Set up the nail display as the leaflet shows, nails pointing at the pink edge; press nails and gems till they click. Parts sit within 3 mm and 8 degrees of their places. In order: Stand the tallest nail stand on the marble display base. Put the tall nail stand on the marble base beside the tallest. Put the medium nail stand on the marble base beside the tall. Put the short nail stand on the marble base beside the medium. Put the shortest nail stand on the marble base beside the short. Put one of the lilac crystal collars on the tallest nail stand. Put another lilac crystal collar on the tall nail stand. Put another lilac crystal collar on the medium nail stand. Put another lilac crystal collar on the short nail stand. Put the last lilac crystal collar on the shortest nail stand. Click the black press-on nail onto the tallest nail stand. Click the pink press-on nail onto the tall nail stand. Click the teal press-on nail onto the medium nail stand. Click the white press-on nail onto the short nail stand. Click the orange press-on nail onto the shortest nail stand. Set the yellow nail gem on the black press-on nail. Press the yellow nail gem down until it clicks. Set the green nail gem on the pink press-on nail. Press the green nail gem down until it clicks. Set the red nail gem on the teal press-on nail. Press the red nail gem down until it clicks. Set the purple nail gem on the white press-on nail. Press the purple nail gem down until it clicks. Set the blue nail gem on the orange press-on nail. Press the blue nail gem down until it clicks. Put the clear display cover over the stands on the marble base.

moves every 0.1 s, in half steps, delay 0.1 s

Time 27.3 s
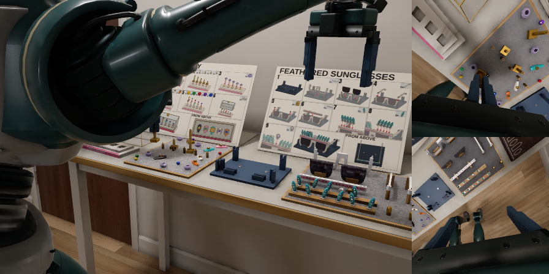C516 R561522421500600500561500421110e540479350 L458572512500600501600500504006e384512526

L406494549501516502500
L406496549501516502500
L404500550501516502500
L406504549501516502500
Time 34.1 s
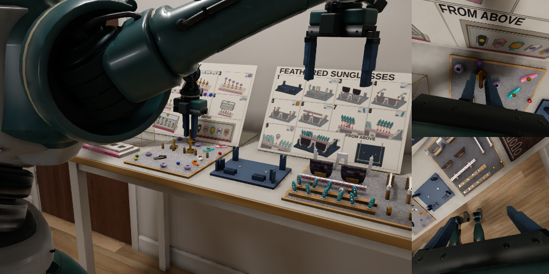C516 R561522421500600500561500421110e540479350 L486586543499600501583501444020e414518526

hold
hold
hold
hold
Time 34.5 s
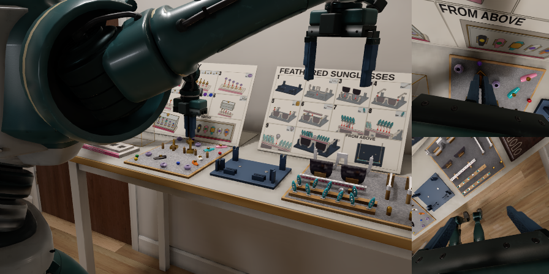C516 R561522421500600500561500421110e540479350 L486586543500600501583501444006e414518526

L499488498
L497466499
L482444498500496500500
L458430494501490502500
L434426490501486502500
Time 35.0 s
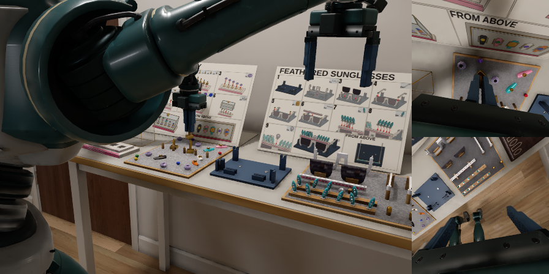C516 R561522421500600500561500421110e540479350 L485579543500600501583500445006e411516527

L416434488498482501500
L403446486498480501500
L396456486498478501500e398484490
L393466486498478501500e398488483
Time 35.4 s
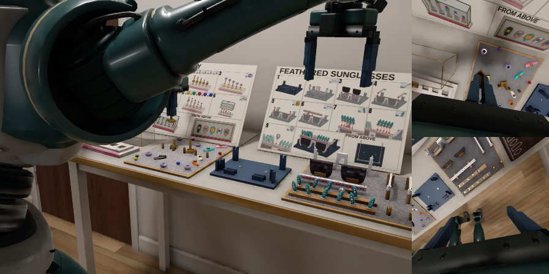C516 R561522421500600500561500421110e540479350 L468565540500600501590501456006e393511528

L389476484498476501500
L388488482498476501500
L387498483498476501500
L390514485498476501500
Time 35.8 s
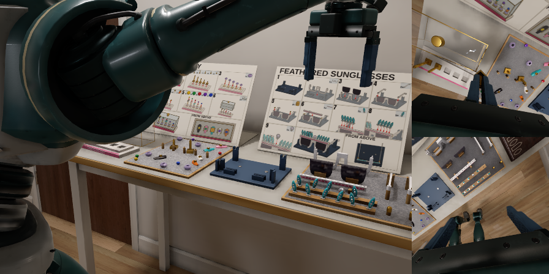C516 R561522421500600500561500421110e540479350 L445560537500600501596500471006e371510522

L393532486499476503500
L409552488499480503500
L431570490500486500500
L452576493500490500500
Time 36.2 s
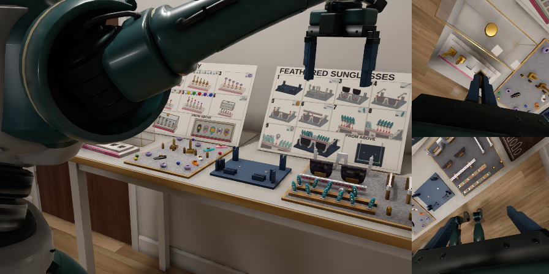C516 R561522421500600500561500421110e540479350 L423566534499600500599501488006e352512511

L473568496
L490546499500498500500
L497520499
L500504500
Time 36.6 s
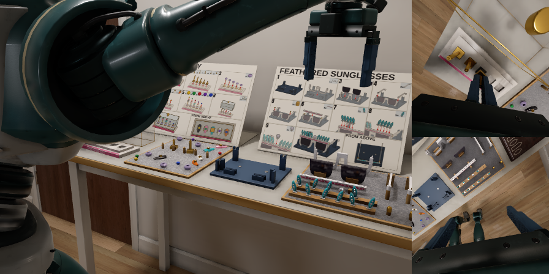C516 R561522421500600500561500421110e540479350 L416579533499600500600501492006e347512507

hold
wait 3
L503500501
hold
hold
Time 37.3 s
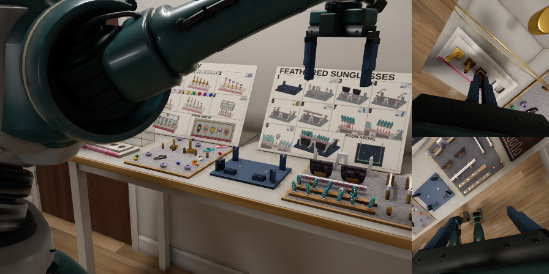C516 R561522421500600500561500421110e540479350 L417581533499600500600501492006e347512507

hold
L500502500500492500500
L500504500500484500500
L500506500500486500500
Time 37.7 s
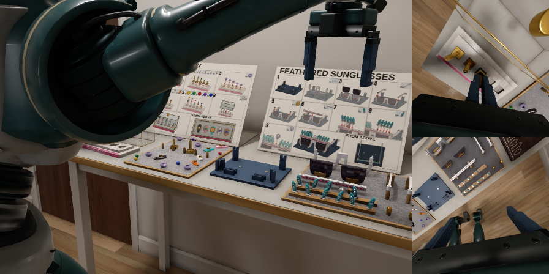C516 R561522421500600500561500421110e540479350 L417581533499600500600501496006e347512507

L500508500
L500512500500500500500
L500516500
L500516500
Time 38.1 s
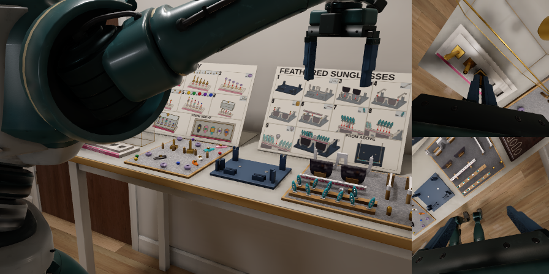C516 R561522421500600500561500421110e540479350 L417583533499600500600501500006e348512508

L500512500
L500506500
hold
hold
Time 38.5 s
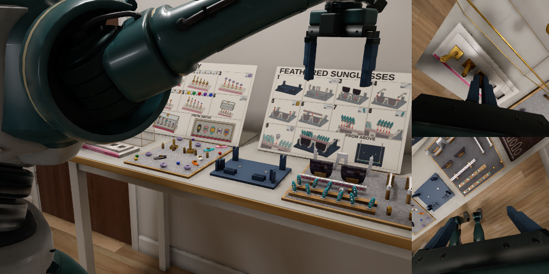C516 R561522421500600500561500421110e540479350 L417585533499600500600501500006e348512508

L500500500500500500510
hold
hold
hold
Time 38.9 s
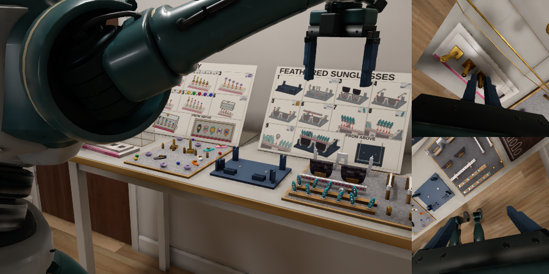C516 R561522421500600500561500421110e540479350 L417585533499600500600501500016e348512508

L500498500
L500480500e494506494
L502458499e493506493
L511444498500494500500
L524444496500486500500
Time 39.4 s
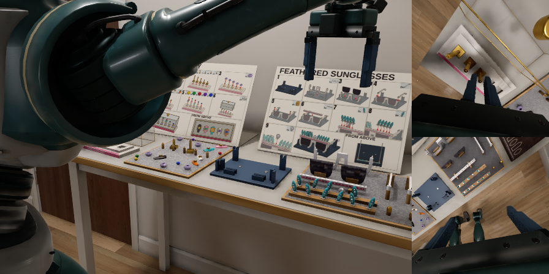C516 R561522421500600500561500421110e540480350 L417579533499600500600501501016e347513507

L553454490500468500500
L582464483500452500504
L598476479500444500500e581496555
L605484478500440500500e589492557
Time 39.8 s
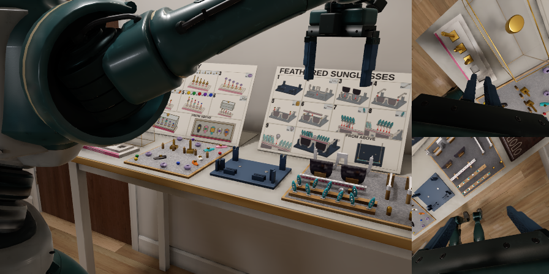C516 R561522421500600500561500421110e540480350 L430570530500600501596500527020e354513513

Re500496500 L605492478500436500500e598488548
L605498478500436500500
L606502479500436500500
L605508478499438498500
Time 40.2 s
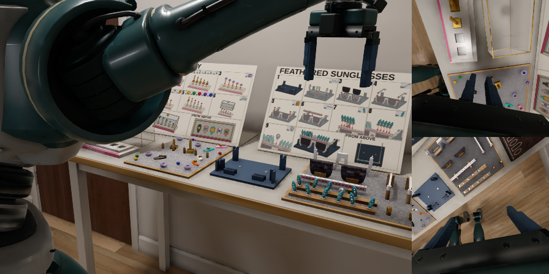C516 R561522421500600500561500421110e540479350 L453568526499600501575500567020e375511524

L606512476501438497500
L603516479502438499500
L600524478500440500500
L592534481499446498500e590508496
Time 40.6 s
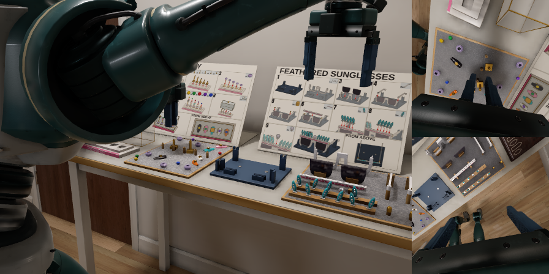C516 R561522421500600500561500421110e540479350 L475571521499600501537500593020e398511528

L565540486501460497500
L538536492502476499500
L515522497
L504508500
